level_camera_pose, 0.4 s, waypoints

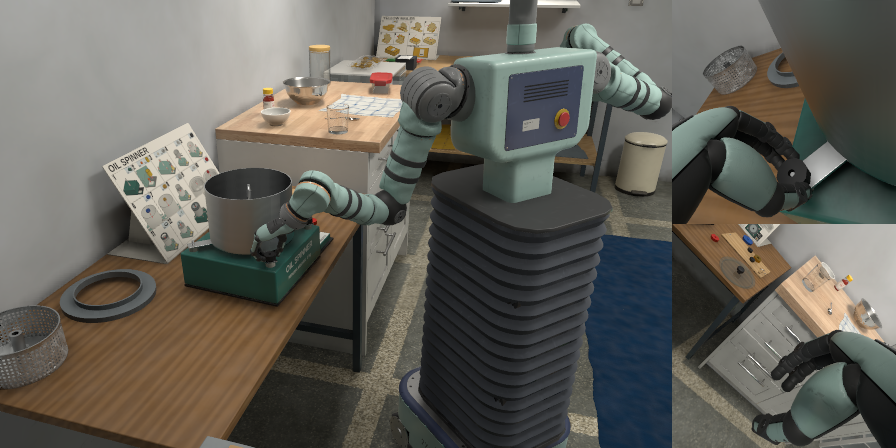R 628 425 1792, 0 100 0, -95 0 32, 33, tips 12 16 105, 21 62 105, 5 62 105. L -159 632 1154, -7 95 29, 95 -3 32, 19, tips 13 -23 104, 20 -54 105, 5 -56 105. Base. Camera 1501, 0 43 90, 100 1 0
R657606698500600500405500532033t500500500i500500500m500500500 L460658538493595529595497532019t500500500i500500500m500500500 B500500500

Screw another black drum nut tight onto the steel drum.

L460658538501595530600497505004t502477492i498512496m500512495
